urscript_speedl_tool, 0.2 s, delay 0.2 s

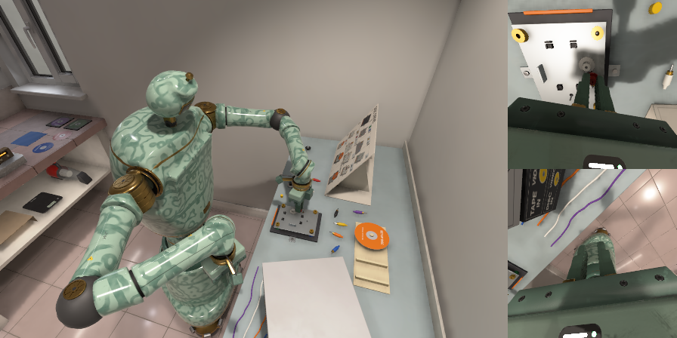R -111 723 398, 0 100 1, -74 0 -67, 18. L 139 811 739, 0 100 0, 54 0 84, 10. Base. Camera 857, -3 63 78, 100 5 0

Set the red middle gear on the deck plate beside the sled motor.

speedl(in_tool([0.000, 0.000, 0.000, 0.00, 0.00, 0.00]), a=5) # right
rq_move(213) # right
speedl(in_tool([-0.004, 0.001, 0.012, 0.00, 0.00, 0.00]), a=5) # left
rq_move(240) # left
set_base([0.000, 0.000, 0.00])
